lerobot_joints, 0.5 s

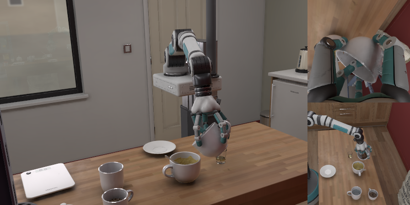R joints -69 65 40 5 61 3, 332 756 1071, 2 26 -97, 44 87 24, 112, tips 0 -57 149, 62 -18 148, 39 56 148, -39 55 148, 10 3 128. Torso joints 797. Camera 911 1623 1489, -38 -89 -26, -91 41 -5
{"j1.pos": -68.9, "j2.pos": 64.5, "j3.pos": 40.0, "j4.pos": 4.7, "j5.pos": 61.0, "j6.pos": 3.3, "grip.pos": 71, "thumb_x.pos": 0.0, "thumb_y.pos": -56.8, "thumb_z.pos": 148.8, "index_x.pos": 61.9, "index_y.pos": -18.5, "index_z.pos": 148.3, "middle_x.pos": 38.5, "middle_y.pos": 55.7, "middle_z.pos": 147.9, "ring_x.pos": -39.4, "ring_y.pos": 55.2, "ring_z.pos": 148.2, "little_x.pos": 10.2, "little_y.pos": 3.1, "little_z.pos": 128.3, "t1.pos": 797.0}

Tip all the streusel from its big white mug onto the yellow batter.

{"j1.pos": -63.6, "j2.pos": 62.4, "j3.pos": 46.4, "j4.pos": 22.1, "j5.pos": 54.9, "j6.pos": -0.3, "grip.pos": 62, "thumb_x.pos": 0.0, "thumb_y.pos": -38.0, "thumb_z.pos": 146.3, "index_x.pos": 49.6, "index_y.pos": -16.5, "index_z.pos": 148.1, "middle_x.pos": 31.5, "middle_y.pos": 41.4, "middle_z.pos": 147.9, "ring_x.pos": -30.3, "ring_y.pos": 41.9, "ring_z.pos": 148.3, "little_x.pos": 10.3, "little_y.pos": 3.1, "little_z.pos": 128.3, "t1.pos": 797.1}
